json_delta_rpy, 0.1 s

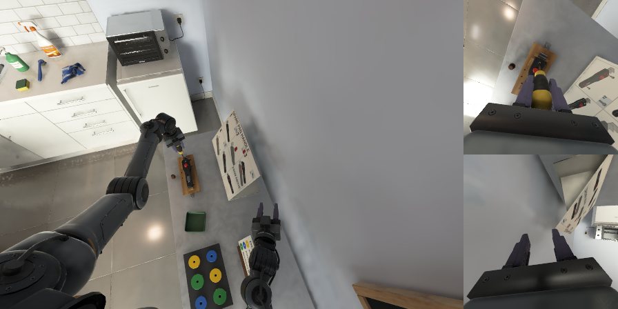R 437 -14 299, 87 19 -45, -34 89 -29, 46. L 535 522 191, 2 -1 -100, 88 -47 3, 30. Base. Camera 218 32 1013, 44 24 -87, 48 -88 0

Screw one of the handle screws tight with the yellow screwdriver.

{"left": {"position": {"x": 0.1, "y": -0.2, "z": 1.7}, "grip": 0.00}}
